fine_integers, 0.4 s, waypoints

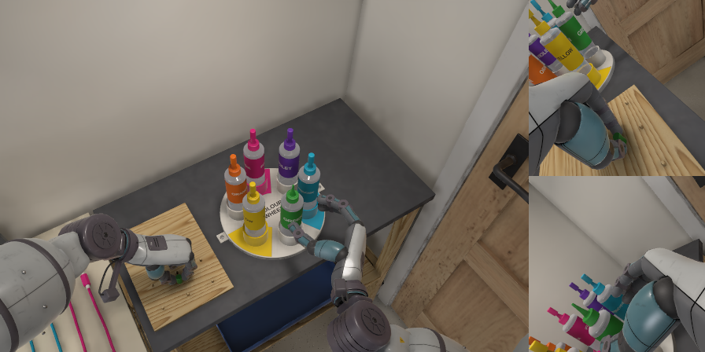R 579 45 962, 83 51 -20, 52 -85 0, 63, tips 21 16 153, 34 99 154, 9 99 154. L 561 343 832, -2 0 -100, -26 97 0, 0, tips 21 -45 153, 24 -73 154, 9 -54 86. Base. Camera 129 215 1757, 58 -10 -81, -18 -98 -1
57896,4535,96182,-21165,-5952,-17208,6268,2100,1621,15308,3367,9919,15401,927,9940,15411,56143,34301,83165,4044,-30971,14,0,2086,-4497,15277,2438,-7311,15446,897,-5415,8648,0,0,0

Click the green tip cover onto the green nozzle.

57896,4539,96177,-21165,-5951,-17206,6284,2088,1580,15315,3367,9914,15404,924,10006,15414,56141,34301,83762,4043,-30970,14,20,2368,-5507,14973,2576,-6228,15114,898,-5414,8067,0,-6,0
